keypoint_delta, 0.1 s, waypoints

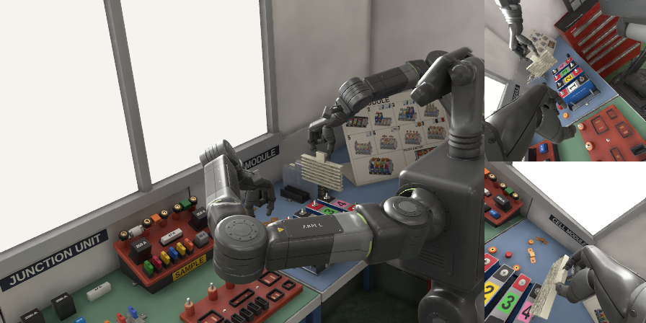R 185 628 1396, -1 100 0, -71 0 71, 15, tips 15 26 124, 15 68 125, 7 45 63, -10 42 56, -22 42 51. L -5 672 1136, 1 100 0, -71 0 -70, 24, tips 15 -19 124, 15 -74 126, 6 -43 74, -10 -40 66, -22 -39 59. Base. Camera 1724, -3 41 91, 100 8 0

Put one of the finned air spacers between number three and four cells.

R523518439491501510512501490t500510498i501490498m500500500r500500500l501499501 L500500501497500496504500502t500501500i500500500m500500500r500500500l500500500 B500500500
